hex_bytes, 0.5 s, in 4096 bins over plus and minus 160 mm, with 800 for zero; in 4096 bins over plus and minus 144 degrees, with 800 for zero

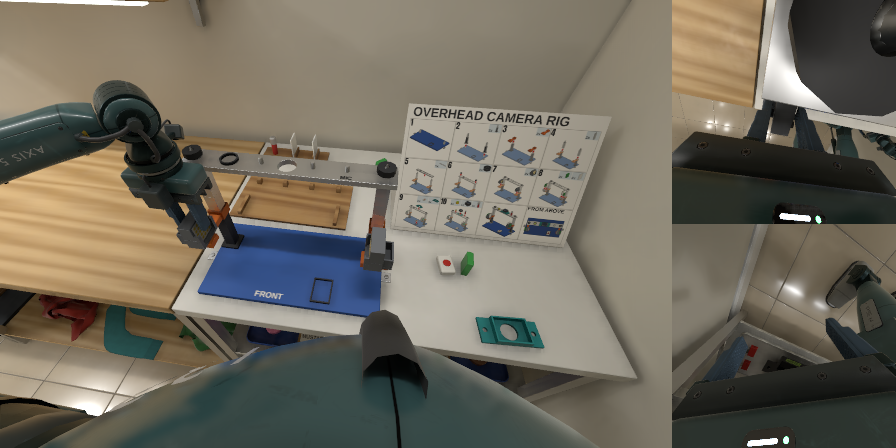R 367 898 -24, 1 100 0, -84 1 -54, 110. L -264 375 336, 0 100 1, 99 0 -15, 33. Base. Head 9 49. Camera 1328, 0 75 66, 100 0 0

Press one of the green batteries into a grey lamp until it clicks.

8008008008008008000007F580274E800800800A7B800800800800800
